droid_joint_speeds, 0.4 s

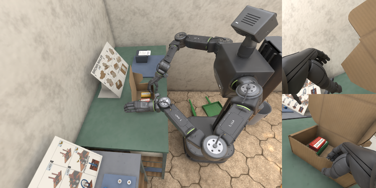R joints 84 40 -98 107 54 -44 77, 534 -26 60, -9 39 -92, 98 22 0, 19, tips 12 24 105, 17 55 106, 3 55 105, -10 56 102, -23 57 91. L joints 65 54 -71 110 -3 -57 93, 653 216 181, 72 -8 -69, -69 -20 -70, 70, tips 12 2 105, 18 -80 105, 3 -81 105, -10 -81 103, -23 -81 89. Torso joints 663. Base. Camera 486 679 844, 14 -65 -75, -99 -9 -10

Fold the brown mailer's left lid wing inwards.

[0.00, 0.00, 0.00, 0.00, 0.00, 0.00, 0.00, 0.98, 0.000, 0.016, 0.000, 0.000, -0.019, 0.000, 0.000, -0.015, 0.000, 0.000, -0.018, 0.002, -0.001, -0.011, 0.000, 0.00, 0.00, 0.00, 0.00, 0.00, 0.00, 0.00, 0.13, 0.000, 0.000, 0.000, 0.000, 0.000, 0.000, 0.000, 0.000, 0.000, 0.000, 0.000, 0.000, 0.000, 0.000, 0.000, 0.000, 0.000, 0.000, 0.000]
